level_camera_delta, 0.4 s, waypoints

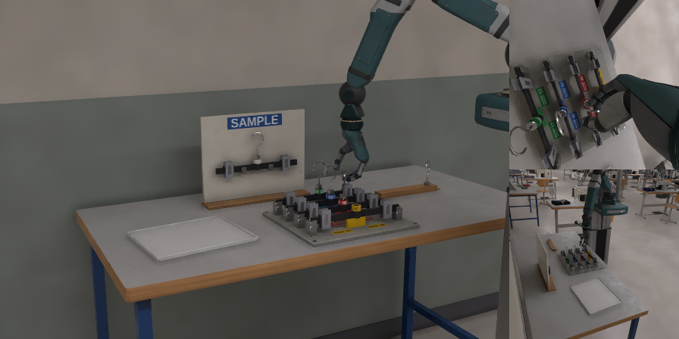R 254 433 1789, -49 80 35, 65 60 -46, 25, tips 15 27 124, 21 67 125, 4 67 125. Base. Camera 593, 0 23 97, 100 1 0

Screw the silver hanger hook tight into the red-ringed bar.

R495503504500500500486t500506500i500492500m500492500 B499500500
